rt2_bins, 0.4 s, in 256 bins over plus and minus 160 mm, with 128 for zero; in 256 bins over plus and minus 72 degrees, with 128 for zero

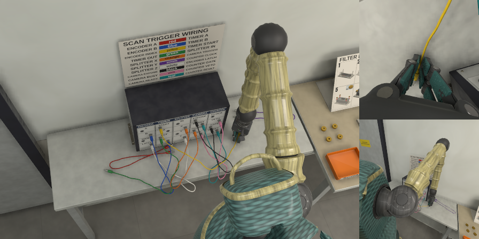R 457 -488 18, 1 -1 -100, 89 45 0, 11. Base. Camera 11 340 1729, 36 -34 -87, -65 -76 3

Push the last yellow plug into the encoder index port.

0 127 128 140 128 128 128 255 128 128 128
